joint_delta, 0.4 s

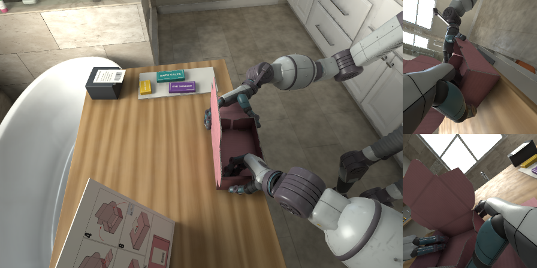R joints 29 23 -9 100 74 -40 30, 728 -109 45, 14 95 -28, 99 -14 1, 119, tips 21 -26 144, 31 143 144, 7 142 145. L joints 69 43 -59 98 74 -46 -66, 771 99 31, 57 -5 -82, 9 100 0, 22, tips 22 -42 154, 30 -87 155, 5 -82 154. Torso joints 495. Base. Camera 897 404 723, -7 -59 -81, -99 14 -2

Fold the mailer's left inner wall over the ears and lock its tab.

R499500500500497501503500t499505502i498497501m500499500 L500500500500501500500478t503472488i500520495m501512495 B500500500
